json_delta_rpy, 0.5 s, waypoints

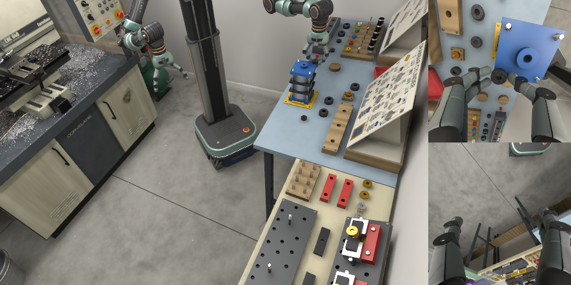R 438 -362 1097, 12 2 -99, 0 100 2, 126, tips 0 -75 146, 12 74 147, -12 74 147. L 619 286 1049, 0 1 -100, -73 -69 0, 28, tips 0 23 145, 12 -22 146, -12 -22 146. Base. Camera 1553 -525 1866, -65 17 -74, 41 90 -15

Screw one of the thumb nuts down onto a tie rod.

{"right": {"position": {"x": 0.1, "y": -0.1, "z": -0.1}}, "left": {"position": {"x": 1.6, "y": -0.5, "z": 0.0}, "rotation": {"roll": -0.2, "pitch": -0.4, "yaw": 64.6}, "thumb": {"thumb_x": 0.0, "thumb_y": 0.1, "thumb_z": 0.0}, "index": {"index_x": 0.0, "index_y": -0.1, "index_z": -0.1}, "middle": {"middle_x": 0.0, "middle_y": -0.1, "middle_z": -0.1}}}
